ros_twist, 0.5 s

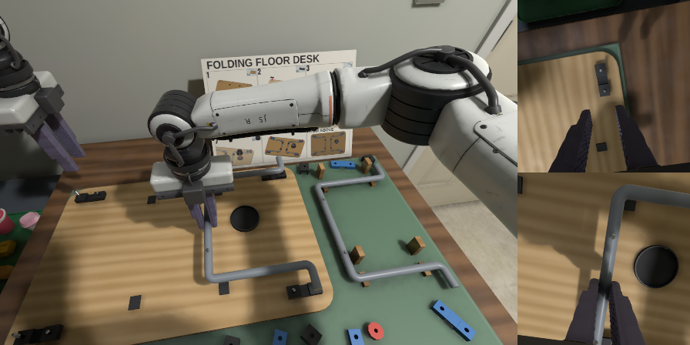R 435 57 82, 0 0 -100, 1 -100 0, 15. L 580 332 163, 0 1 -100, 100 -2 0, 32. Base. Camera 148 -11 539, 66 -10 -74, -14 -99 0

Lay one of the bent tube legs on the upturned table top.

right_twist: {linear: {x: -0.002, y: 0.024, z: -0.002}, angular: {x: 0.00, y: 0.00, z: 0.00}}
right_gripper: {position: 0.007}
left_twist: {linear: {x: 0.000, y: 0.000, z: 0.000}, angular: {x: 0.00, y: 0.00, z: 0.00}}
left_gripper: {position: 0.032}
cmd_vel: {linear: {x: 0.000, y: 0.000}, angular: {z: 0.000}}
